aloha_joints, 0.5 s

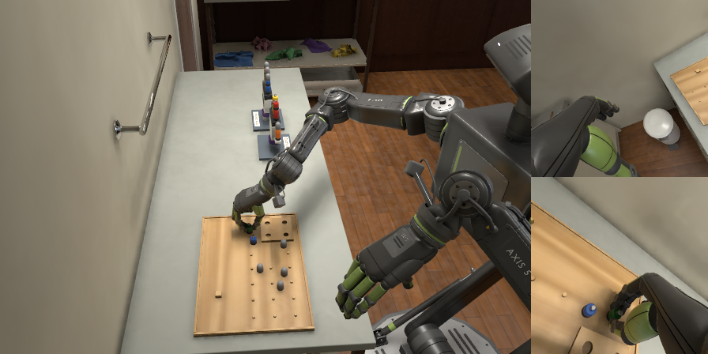R joints 71 55 -85 101 41 -69 74, 546 -296 32, 0 -2 -100, 95 -32 0, 10, tips 15 32 124, 24 58 125, 7 57 125, -10 40 61, -21 39 55. L joints 99 54 -62 114 77 -101 55, 456 224 336, 0 0 -100, -100 0 0, 96, tips 15 12 123, 21 -106 124, 4 -106 125, -13 -107 122, -28 -104 102. Torso joints 340. Base. Camera 758 646 949, -21 -76 -61, -96 28 -1
[1.736, 0.935, -1.075, 1.990, 1.352, -1.771, 0.963, 1.00, 0.015, 0.012, 0.123, 0.021, -0.106, 0.124, 0.004, -0.106, 0.125, -0.013, -0.107, 0.122, -0.028, -0.104, 0.102, 1.242, 0.968, -1.488, 1.765, 0.717, -1.197, 1.292, 0.11, 0.015, 0.032, 0.124, 0.024, 0.058, 0.125, 0.007, 0.057, 0.125, -0.010, 0.040, 0.061, -0.021, 0.039, 0.055, 0.340, 0.000, 0.000, 0.000]

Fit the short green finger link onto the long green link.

[1.736, 0.935, -1.075, 1.991, 1.353, -1.771, 0.964, 1.00, 0.015, 0.012, 0.123, 0.021, -0.106, 0.124, 0.004, -0.106, 0.125, -0.013, -0.107, 0.122, -0.028, -0.104, 0.102, 1.296, 1.026, -1.446, 1.822, 0.790, -1.251, 1.233, 0.00, 0.017, 0.048, 0.119, 0.022, 0.048, 0.122, 0.006, 0.050, 0.122, -0.010, 0.040, 0.058, -0.021, 0.040, 0.052, 0.340, 0.000, 0.000, 0.000]
